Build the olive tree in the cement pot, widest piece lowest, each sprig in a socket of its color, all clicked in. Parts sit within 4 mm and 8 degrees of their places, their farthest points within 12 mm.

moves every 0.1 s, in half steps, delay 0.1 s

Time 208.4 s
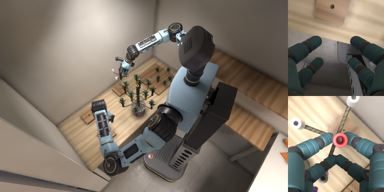C556 R463721456458591498495500600010t518490629i519516631m481505627r481495628e559652480 L443738357500600500550500586039t519528631i519472631m481472631r481528631e472692286

R548372445500450500500e543456510
R549374442499450498500e532460506
R549376436499450498500e524460502
R552380430499450498500e520464500
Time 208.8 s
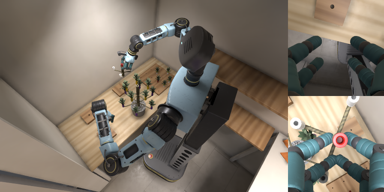C556 R470701448459590487469499595010t518490629i519516631m481505627r481495628e565645482 L443738357500600500550500586039t519528631i519472631m481472631r481528631e472692286

R556390422499450498500e517466499
R562402414499450498500e514472499
R571422402499452498500e510472497
R577442397499456498500
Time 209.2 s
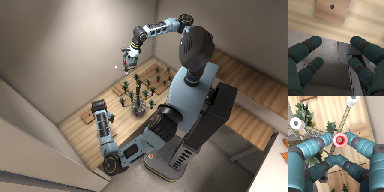C556 R479684435464591477445499584010t518490629i519516631m481505627r481495628e568640481 L443738357500600500550500586039t519528631i519472631m481472631r481528631e472692286

R579466399499460498500
R575484407499466498500t500528483i500456466
R561496425499474498500
R545500447499482498500
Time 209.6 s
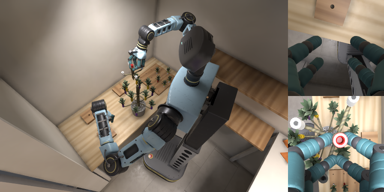C556 R491679420470591471429499571010t518490630i519516631m481505627r481495628e569638481 L443738357500600500550500586039t519528631i519472631m481472631r481528631e472692286

R527502469
hold
hold
R503498498498498501500
